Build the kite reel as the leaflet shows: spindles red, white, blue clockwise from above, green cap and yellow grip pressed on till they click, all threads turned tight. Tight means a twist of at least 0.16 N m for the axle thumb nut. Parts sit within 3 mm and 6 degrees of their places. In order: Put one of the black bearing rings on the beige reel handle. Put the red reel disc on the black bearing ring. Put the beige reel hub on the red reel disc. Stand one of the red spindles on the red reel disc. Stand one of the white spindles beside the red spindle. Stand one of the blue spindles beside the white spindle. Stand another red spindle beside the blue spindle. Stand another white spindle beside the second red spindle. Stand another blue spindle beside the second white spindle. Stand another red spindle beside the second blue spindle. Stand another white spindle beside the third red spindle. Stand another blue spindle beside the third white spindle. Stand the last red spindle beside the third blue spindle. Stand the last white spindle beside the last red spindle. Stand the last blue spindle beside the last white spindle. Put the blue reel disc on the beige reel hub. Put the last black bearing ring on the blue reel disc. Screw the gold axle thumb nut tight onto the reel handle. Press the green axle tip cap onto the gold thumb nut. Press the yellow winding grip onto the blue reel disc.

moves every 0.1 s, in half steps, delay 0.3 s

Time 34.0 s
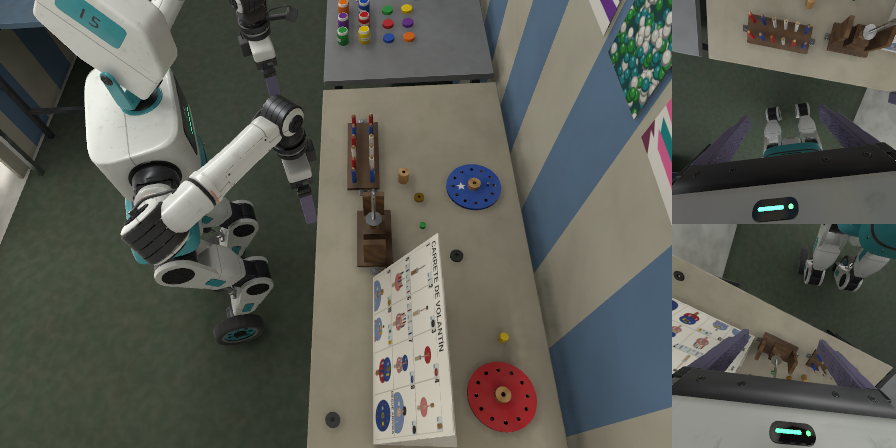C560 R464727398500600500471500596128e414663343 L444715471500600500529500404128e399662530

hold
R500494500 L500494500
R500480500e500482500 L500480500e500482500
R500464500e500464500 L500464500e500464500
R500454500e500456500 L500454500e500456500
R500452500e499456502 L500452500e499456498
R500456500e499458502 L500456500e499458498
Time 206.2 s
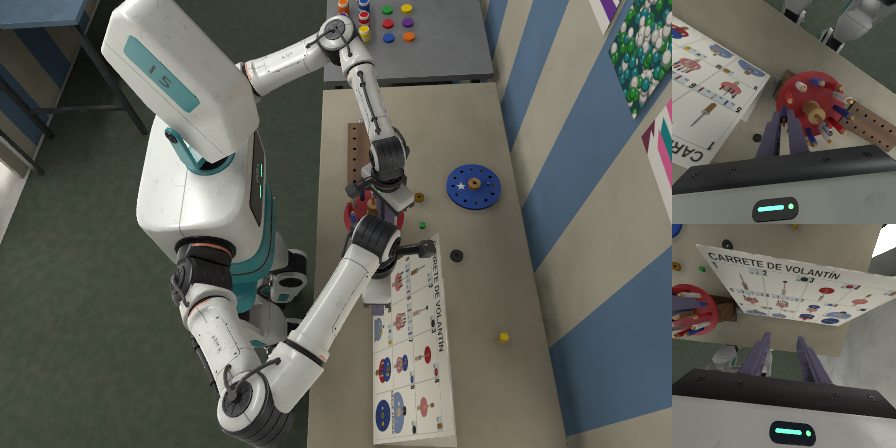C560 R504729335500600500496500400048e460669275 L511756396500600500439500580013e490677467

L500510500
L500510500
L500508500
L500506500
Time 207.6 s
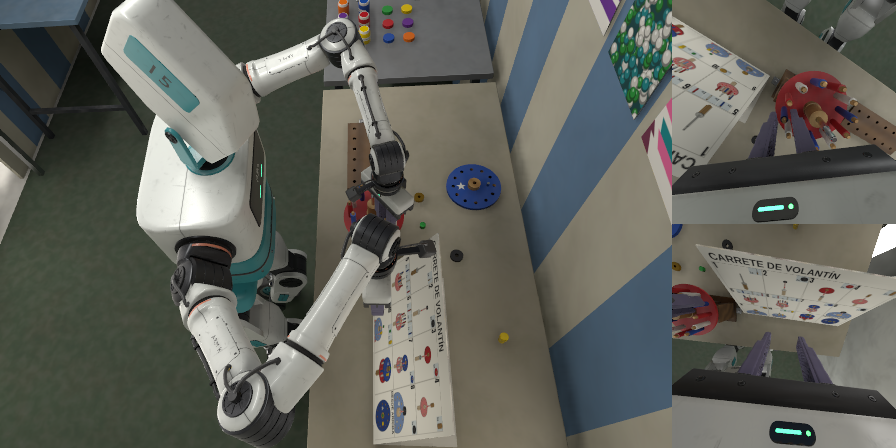C560 R504729335500600500496500400048e460669275 L512760396500600500439500580025e490679467

hold
L500486500
L500470500
L503452501498490497500e489468505
L505440504497478495500
L517436513497468495500
L530442522495464496500
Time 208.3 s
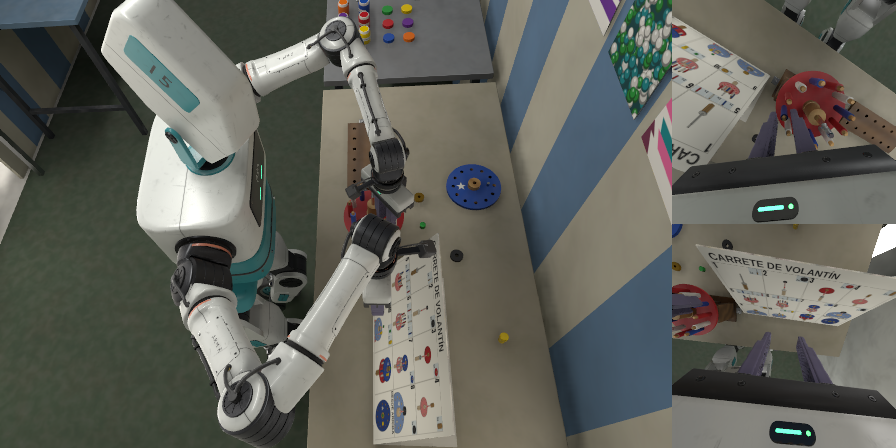C560 R504729335500600500496500400048e460669275 L512755396500600500439500579025e489675468

L543458532494464494500
L551480541494464494500e487492532
L556500545494464494500e491500531
L559512546492464495500e495508529
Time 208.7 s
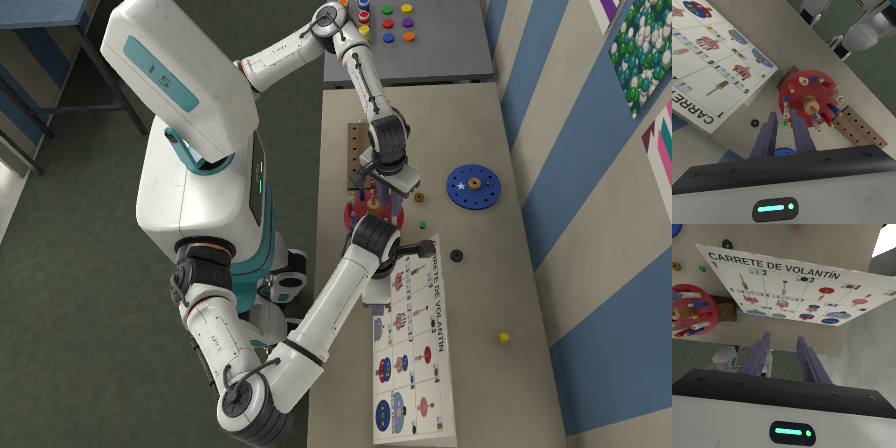C560 R504729335500600500496500400048e460669275 L517742399505600497422506562025e486670473

L558522544492464495500
L557528543492464495500
L554532542492464495500
L554534542490464495523
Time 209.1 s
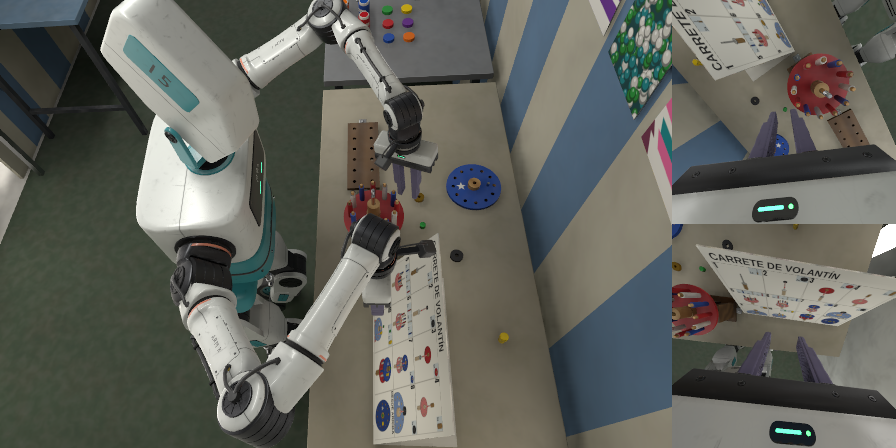C560 R504729335500600500496500400048e460669275 L529742409510599493408511538025e485671479

L551536541490466495500
L550538540491466496500e499520517
L549540538491464496500e499518514
L550540540489464497500
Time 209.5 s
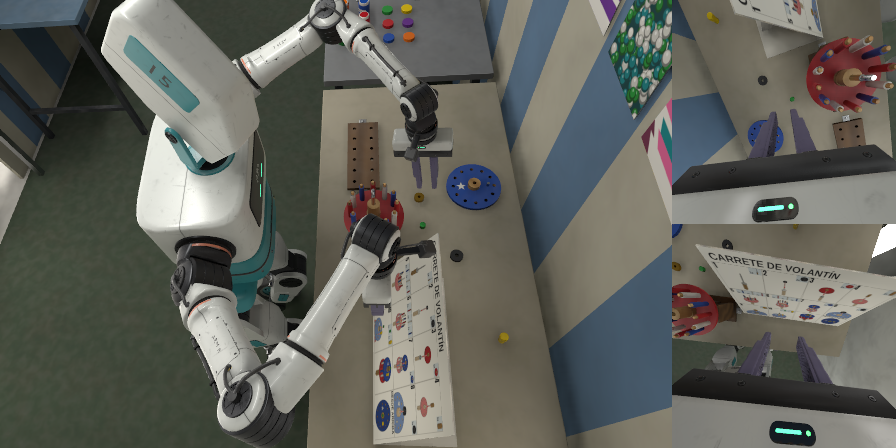C560 R504729335500600500496500400048e460669275 L541750418515598490402516510025e485677485

L550540540488464496500
L548542536488464496500
L548544536489466497500
L546544537487466498500
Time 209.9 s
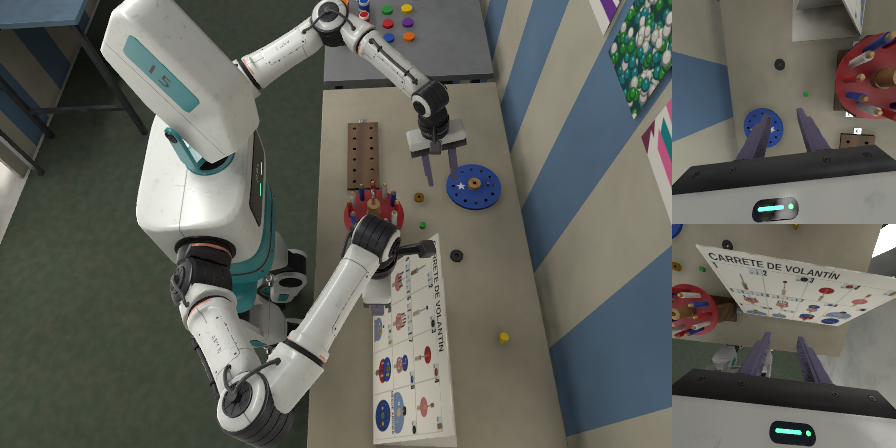C560 R504729335500600500496500400048e460669275 L552758427520597487403517482048e485682488

L546546537486466497500
L547546534486466497500e502532503
L547546534486466499500e504528495
L544548534486466499500
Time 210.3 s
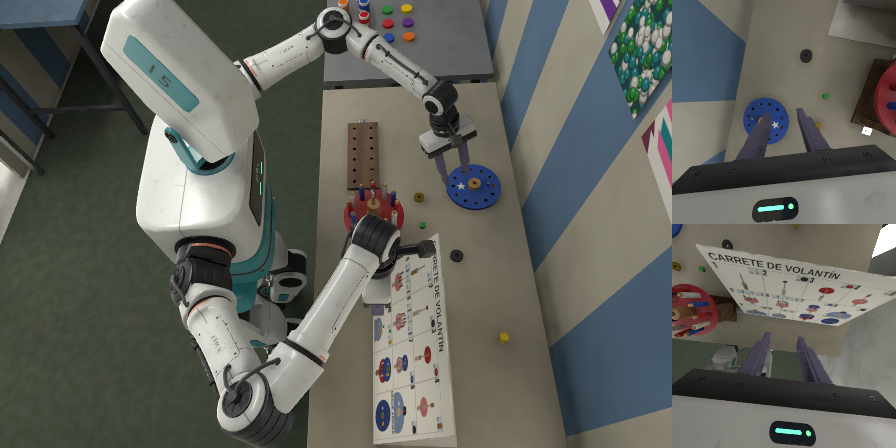C560 R504729335500600500496500400048e460669275 L563768435525595483412516456048e486690489

L544548534485466498500
L544548534485466498500
L539546530486468499500
L534544524486472499500
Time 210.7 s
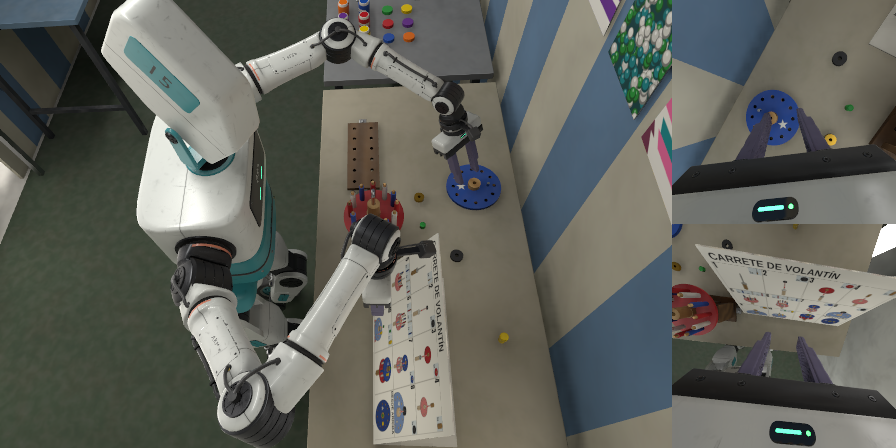C560 R504729335500600500496500400048e460669275 L573779442530593480426510433048e487698488

L524534516490482499500
L511524510496490500500
L504510502499496498500
hold
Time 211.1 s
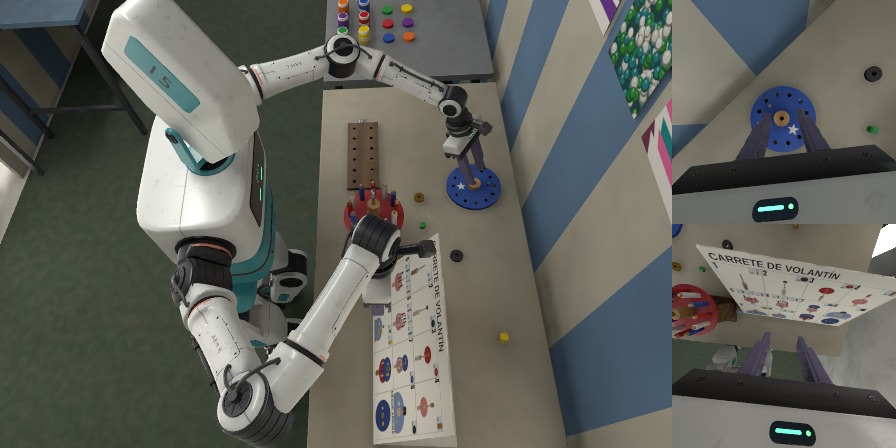C560 R504729335500600500496500400048e460669275 L581789448535591477443501418048e488707485

hold
hold
hold
L500512500
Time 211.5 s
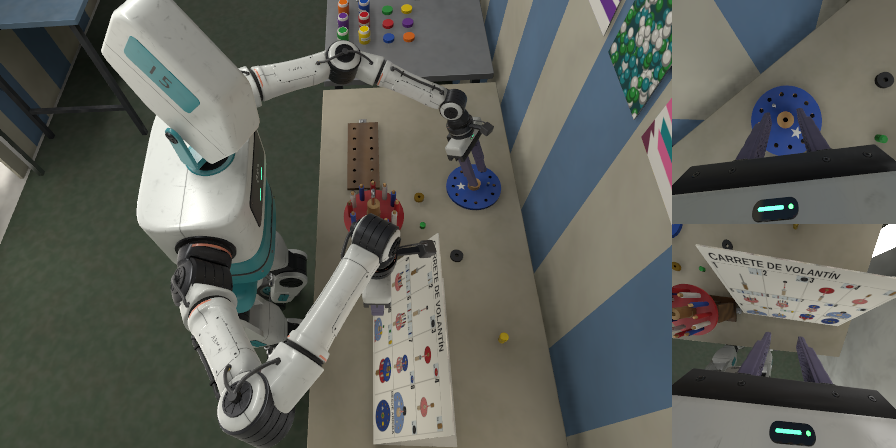C560 R504729335500600500496500400048e460669275 L582791449536591477445500416048e488708485

L500524500
L499536498
L500540500
L500532500
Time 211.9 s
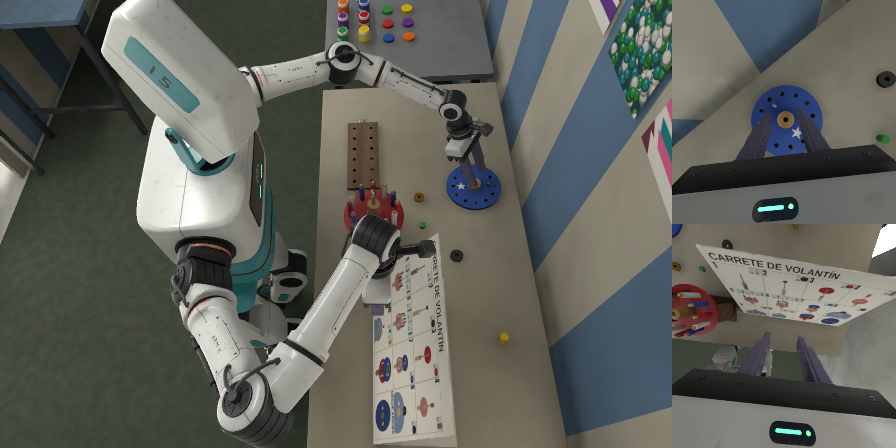C560 R504729335500600500496500400048e460669275 L582793449536591477445500416048e489710484

L500518500
L500508500
hold
hold
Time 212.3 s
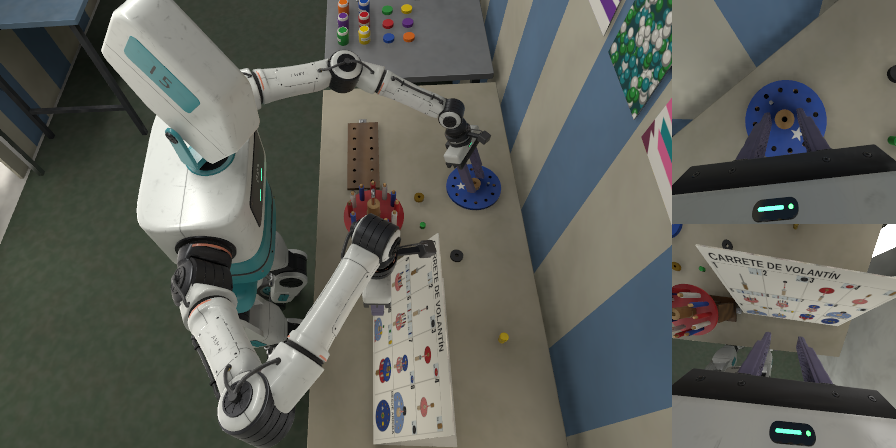C560 R504729335500600500496500400048e460669275 L582800449536591477445500416048e489714482

L500500500500500500476
hold
hold
hold
hold
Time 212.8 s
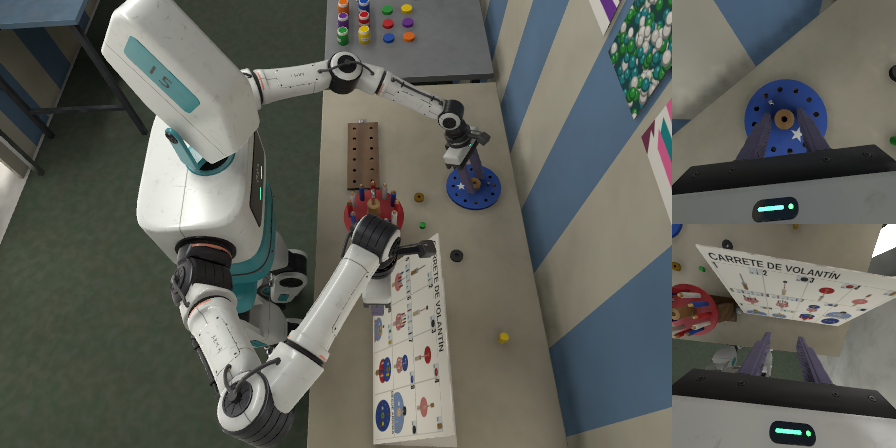C560 R504729335500600500496500400048e460669275 L582800449536590477445500416040e489714482

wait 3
L500486500
L500468500501504502500e502478503
L496442498504514502500e505460504
L492422495507526503500
